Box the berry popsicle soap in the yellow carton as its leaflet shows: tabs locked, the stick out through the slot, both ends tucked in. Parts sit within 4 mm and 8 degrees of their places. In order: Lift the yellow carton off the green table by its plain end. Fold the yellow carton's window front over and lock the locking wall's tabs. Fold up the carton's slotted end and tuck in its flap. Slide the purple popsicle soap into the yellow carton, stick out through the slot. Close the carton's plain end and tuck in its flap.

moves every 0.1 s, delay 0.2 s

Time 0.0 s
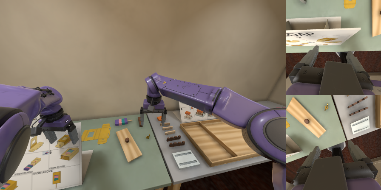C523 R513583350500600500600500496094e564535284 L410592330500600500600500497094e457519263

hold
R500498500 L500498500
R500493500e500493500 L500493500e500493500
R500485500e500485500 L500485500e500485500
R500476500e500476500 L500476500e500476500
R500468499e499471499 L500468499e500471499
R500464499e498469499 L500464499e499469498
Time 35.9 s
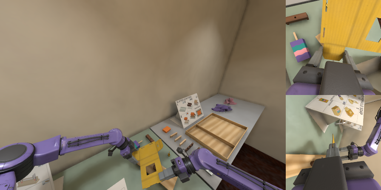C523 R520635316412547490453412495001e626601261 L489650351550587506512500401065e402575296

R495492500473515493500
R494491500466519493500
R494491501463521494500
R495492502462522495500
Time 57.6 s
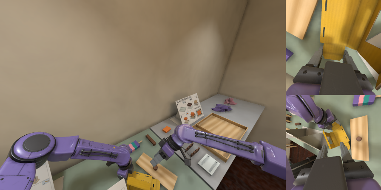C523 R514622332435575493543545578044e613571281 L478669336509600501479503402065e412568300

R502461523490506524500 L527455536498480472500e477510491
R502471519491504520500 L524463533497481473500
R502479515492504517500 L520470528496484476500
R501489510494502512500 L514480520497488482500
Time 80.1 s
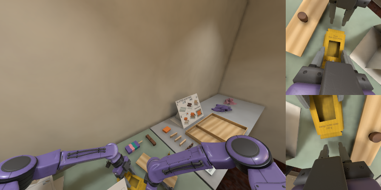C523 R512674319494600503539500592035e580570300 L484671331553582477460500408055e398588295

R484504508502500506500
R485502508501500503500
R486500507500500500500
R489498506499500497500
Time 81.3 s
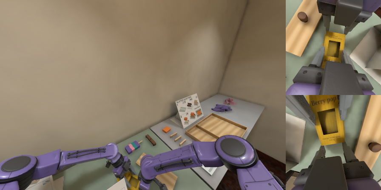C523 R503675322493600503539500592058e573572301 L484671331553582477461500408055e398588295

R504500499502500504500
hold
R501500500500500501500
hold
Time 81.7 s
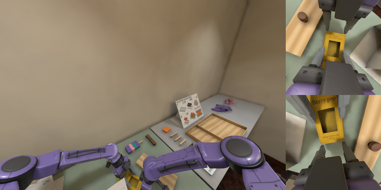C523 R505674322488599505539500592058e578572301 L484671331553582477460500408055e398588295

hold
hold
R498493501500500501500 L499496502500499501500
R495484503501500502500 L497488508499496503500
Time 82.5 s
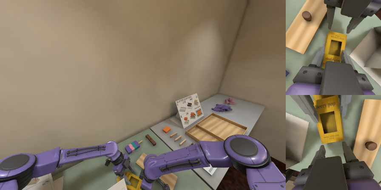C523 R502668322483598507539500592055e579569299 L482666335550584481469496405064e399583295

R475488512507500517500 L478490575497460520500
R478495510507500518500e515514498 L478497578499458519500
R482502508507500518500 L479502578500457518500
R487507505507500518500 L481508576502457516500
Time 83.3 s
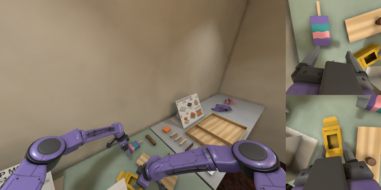C523 R491666328452585520539500592055e587576298 L470665377522597507550495414088e423577305

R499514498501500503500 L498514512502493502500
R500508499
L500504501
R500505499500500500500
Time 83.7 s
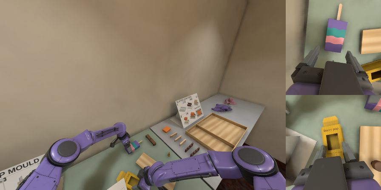C523 R490670328447582522539500592055e589581298 L469669384517598513562500421088e429582306

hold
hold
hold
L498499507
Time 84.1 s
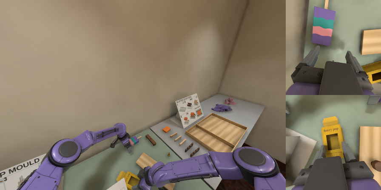C523 R491670328446581523539500592055e589581298 L469670384517598513562500421088e429582307

L497498513
L496498523
L495499528500501500500
L495502526
L496504518e546541494
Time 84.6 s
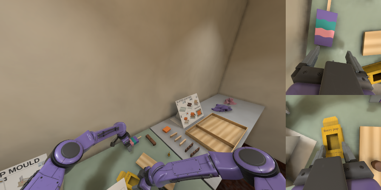C523 R491670328446581523539500592055e589581298 L469669387517598513562500421088e432585307

Le534530494
hold
hold
hold
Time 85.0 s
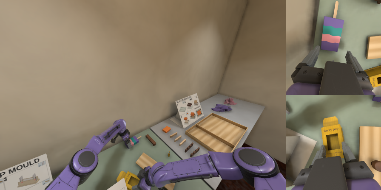C523 R490671328446581523539500592055e589582298 L468670393517598513561500420088e446598306

L499501501
hold
hold
hold
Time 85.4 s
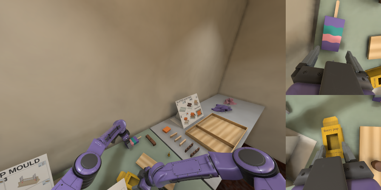C523 R491671328446581523539500592055e589582298 L467671393517598513561500421088e446598305

hold
hold
hold
hold
Le506503499
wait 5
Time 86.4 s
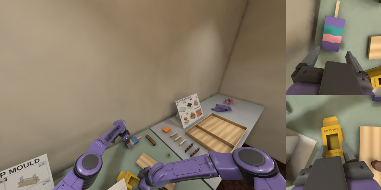C523 R491671328446581523539500592055e589582298 L467671393517598513561500421088e448599305

L500501501500500499500e492496501
R500504500 L500501502501500498500e482492502
L499501504503500496500e470489504
L498502505506500492500e460488505
L499505508509500488500e457490502
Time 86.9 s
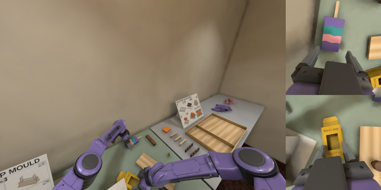C523 R490671328446581523539500592055e589582298 L467671394518598514561500421088e444597306

L499508509511501485500e458497499
L499515508509501487500
L499521505506500491500
L499520503
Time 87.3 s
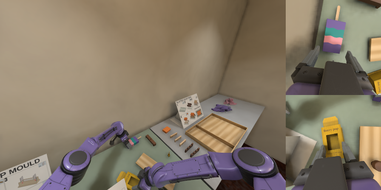C523 R491671328447581522539500592055e589582298 L467672396528593522561500420088e433596306

L500517501
hold
L500506500
hold
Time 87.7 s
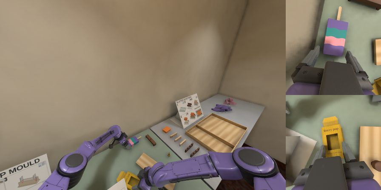C523 R491671328447582522539500592055e589582298 L467678396534591525561500420088e433600305

hold
hold
L500500501500500500471
hold
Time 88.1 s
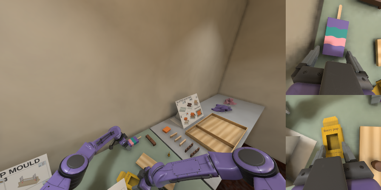C523 R491671328447581522539500592055e589582298 L467679396534591525561499421088e434601305

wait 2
L500499500
L499493500500500500494
L498484497500501500500
L495469488500508502500
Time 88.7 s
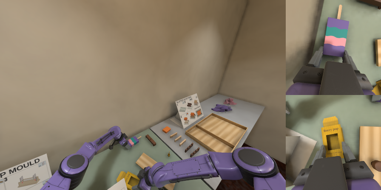C523 R491671328447581522539500592055e589582298 L467679396534591525561500421064e433600305

L490458475500516504500
L482455459500526507500
L474461445499533508500e434459482
L466472436498539508500
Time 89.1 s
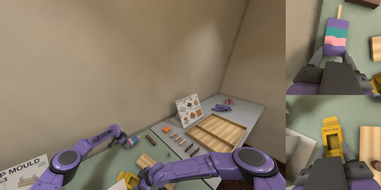C523 R490671328446581522539500592055e589582298 L465670393533592523554501416064e421589305

L460483433498542508500
L456492434498543506500
L453499436497543505500
L453507442497541503500
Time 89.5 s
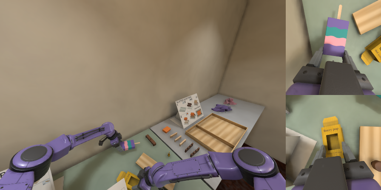C523 R491671328447581522539500592055e589582298 L456662375531595510518504402064e402581297

L456512450497538502500
L462518462497533501500
L470521472497526500500
L480520483498517500500
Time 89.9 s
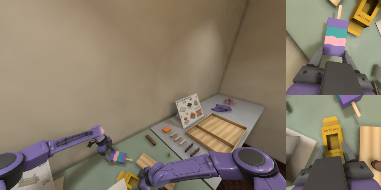C523 R491671328447582522539500592055e589582298 L442663358528596495477502403064e392581290

L488517490
hold
hold
hold
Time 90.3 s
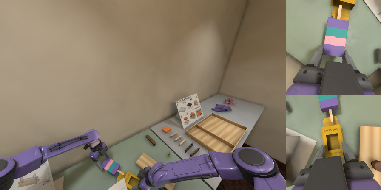C523 R491671328447582522539500592055e589582298 L436669352526596488460500408064e390583288

L500501500
hold
hold
L504501498e498503499
L509501495500499499500
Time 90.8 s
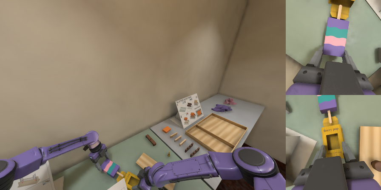C523 R491671328447582522539500592055e589582298 L436670352526596488459500409064e390583288

L514502492
L518504491499499498500
L521509491498500495500
L521514491497500493500
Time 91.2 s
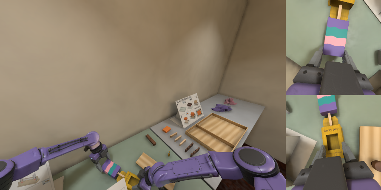C523 R491670328447582522539500592055e589581298 L438670350527596488460500408064e389583288

L520517491496500491500
L518516493496500492500
L514512494497500493500
L510508496
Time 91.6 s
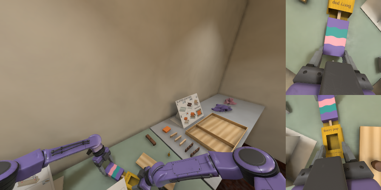C523 R491670328447582522539500592055e589581298 L445674347534593485460500408064e391586289

hold
hold
hold
hold
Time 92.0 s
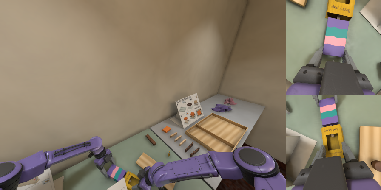C523 R491670328447582522539500592055e589581298 L447676346537591484460500408064e391588289

L503501499499500499500
L506502497
L510503496499500498500
L514503494
L518502492
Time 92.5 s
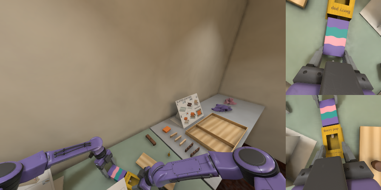C523 R491670328447582522539500592055e589581298 L449677345538591483460500408064e392588289

L523502490e502502501
L526501489
L528502488
L527501489
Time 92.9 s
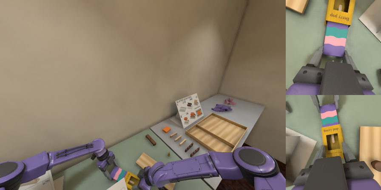C523 R491670328447582522539500592055e589581298 L455678343539591483460500408064e392589290

L525501490
L521501492
L517501493
L513502494
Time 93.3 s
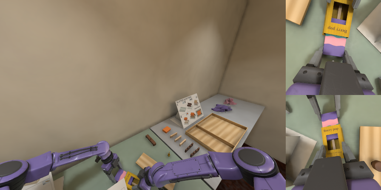C523 R491671328447581522539500592055e589582298 L462678339539591483460500408064e394589292

L511502495
L509502496
L508502497
hold
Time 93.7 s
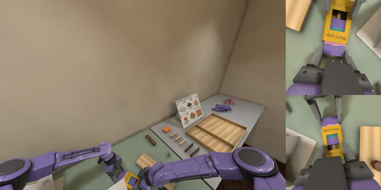C523 R491671328447581522539500592055e589582298 L466678338539591483460500408064e395588293

hold
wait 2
L500500501500500500500
hold
hold
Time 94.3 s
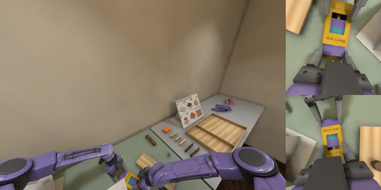C523 R491671328447581522539500592055e589582298 L467678337538591483460500408064e396588293

hold
L500500501500500500511
hold
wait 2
L498501501
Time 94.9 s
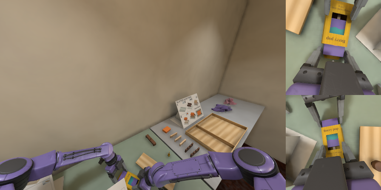C523 R491671328447581522539500592055e589582298 L467678337538591483460500408075e396588293

L494502503501500502500
L489502505502500504500
L485502507502500505500
L484501508503500506500
L483500509503500506500
L485500508502500506500
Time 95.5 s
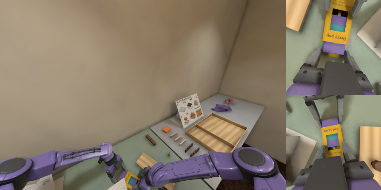C523 R491671328447581522539500592055e589582298 L465678338535592484460500408075e395587293

L489500505
hold
hold
L499501501500500500460
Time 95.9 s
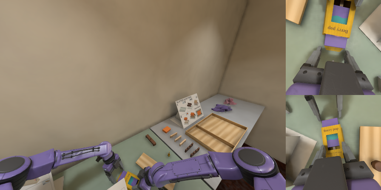C523 R491671328447581522539500592055e589582298 L461678340531594486460500408075e395586293

hold
hold
hold
L501500500
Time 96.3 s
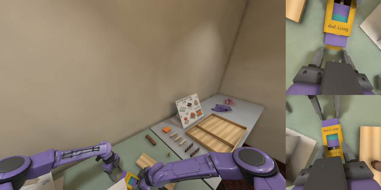C523 R491671328447581522539500592055e589582298 L460678341530594486460500408035e395586293

L505501498500500499500
L510501496
L515502494
L518502493499500499500
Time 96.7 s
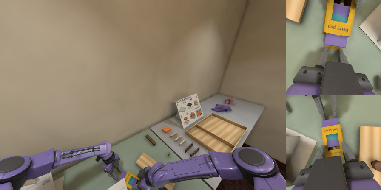C523 R491671328447581522539500592055e589582298 L461679340531594487460500408035e396586293

L519501492
L519501492
L517501493
L515501494
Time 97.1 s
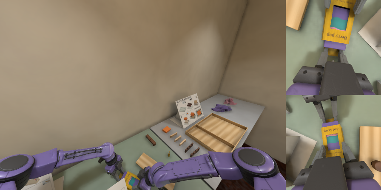C523 R491671328447581522539500592055e589582298 L466679338531594486460500408035e397586294

L512500496e502502501
L508500497
hold
L500500500
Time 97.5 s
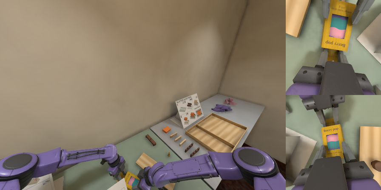C523 R491670328447581522539500592055e589581298 L470679336531594486460500408035e399586295

L495497503501500501500
L490493505502500503500
L484488508504500507500
L480485509505500511500
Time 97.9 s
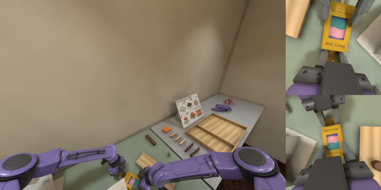C523 R491670328447581522539500592055e589581298 L470678336531594487460500408035e398585295

L476486511506500515500
L475489512507500517500
L476493512507500517500
L480496509506500515500
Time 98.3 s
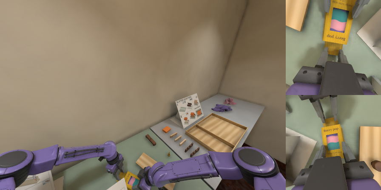C523 R491670328447581522539500592055e589581298 L463674339519598492460500408035e398579295

L487498506504500511500
hold
hold
hold
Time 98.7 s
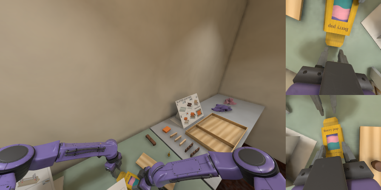C523 R491670328447581522539500592055e589581298 L458673341506600497460500408035e400575296

hold
L496508502501500501500
L494515504502500503500e503508503
L494522503502500505500
L497523502503500505500
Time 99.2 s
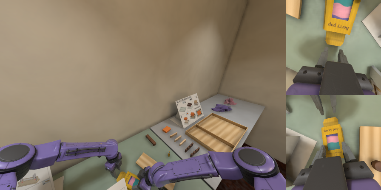C523 R491670328447581522539500592055e589581298 L458673342504600498460500408035e401576296

L500518500502500504500
L502512499
L505506498
L508502497499500498500
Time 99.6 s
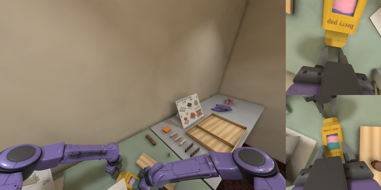C523 R491671328447581522539500592055e589582298 L457680342499600500460500408035e403578298

L508497498497500494500
L507492498495500489500
L510486496493500484500
L514481495492500481500
